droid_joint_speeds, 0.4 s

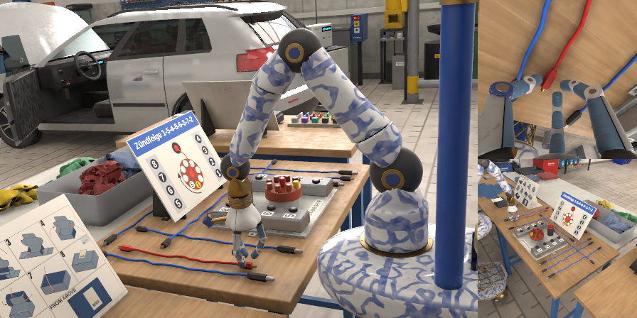R joints -2 30 2 123 -11 28 104, 435 5 851, -1 -7 -100, -2 -100 7, 26, tips 0 -36 147, 12 7 147, -12 7 147. Torso joints 543. Base. Camera -95 1100 1496, 42 -86 -30, -91 -41 -9

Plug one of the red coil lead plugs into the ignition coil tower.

[-0.01, 0.07, -0.02, 0.00, -0.01, -0.07, 0.01, 0.82, 0.000, 0.000, 0.000, 0.000, 0.000, 0.000, 0.000, 0.000, 0.000, 0.000, 0.000, 0.000, 0.000]
